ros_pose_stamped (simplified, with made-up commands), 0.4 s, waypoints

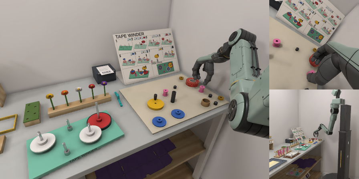R 608 -216 93, 0 1 -100, 99 13 0, 42, tips 20 26 149, 31 87 150, 8 86 150, -14 49 80. Base. Camera -12 271 483, 82 -18 -54, -21 -98 0
pose: {position: {x: 0.6077, y: -0.2162, z: 0.0929}, orientation: {x: -0.661, y: -0.751, z: -0.002, w: 0.003}}
gripper: {position: 0.0421}
thumb: {thumb_x: 0.0196, thumb_y: 0.0255, thumb_z: 0.1485}
index: {index_x: 0.0307, index_y: 0.0870, index_z: 0.1497}
middle: {middle_x: 0.0083, middle_y: 0.0865, middle_z: 0.1497}
ring: {ring_x: -0.0137, ring_y: 0.0486, ring_z: 0.0799}
base: {forward: 0.0000, left: 0.0000, turn_left: 0.000}

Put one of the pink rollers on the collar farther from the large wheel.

pose: {position: {x: 0.6147, y: -0.2423, z: 0.0810}, orientation: {x: -0.670, y: -0.742, z: -0.001, w: -0.001}}
gripper: {position: 0.0429}
thumb: {thumb_x: 0.0196, thumb_y: 0.0248, thumb_z: 0.1487}
index: {index_x: 0.0307, index_y: 0.0875, index_z: 0.1497}
middle: {middle_x: 0.0083, middle_y: 0.0862, middle_z: 0.1497}
ring: {ring_x: -0.0138, ring_y: 0.0487, ring_z: 0.0798}
base: {forward: 0.0002, left: 0.0000, turn_left: -0.001}
